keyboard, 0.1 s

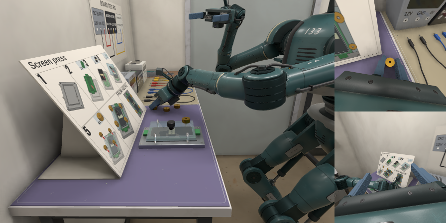R 136 -39 840, -78 7 -62, -62 -13 77, 110. L -65 288 793, -64 65 41, 53 0 85, 25. Base. Camera 304, -2 37 93, 100 4 0

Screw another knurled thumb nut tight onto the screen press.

L> d2 r2 s1 x6
